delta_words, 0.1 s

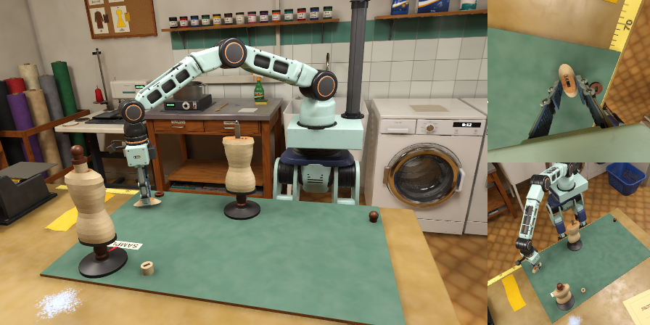R -339 479 983, 0 100 0, -18 0 98, 34. Base. Camera 517, -2 36 93, 100 5 0

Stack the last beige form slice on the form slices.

R up 10 close 3 B500500500
